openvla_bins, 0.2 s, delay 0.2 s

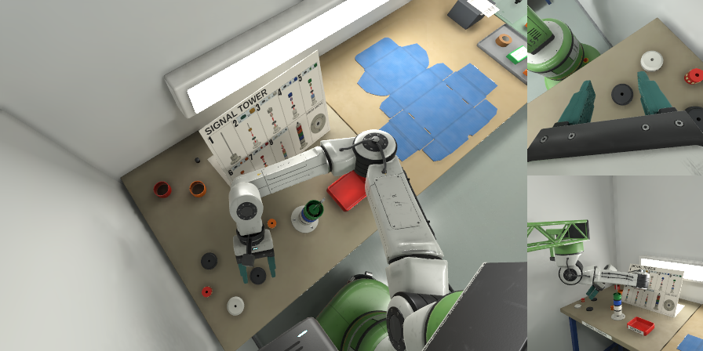R -13 263 706, 13 89 43, -98 18 -8, 64. Base. Camera 860, 2 -33 -94

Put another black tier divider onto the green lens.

127 128 136 128 128 126 174 128 128 128
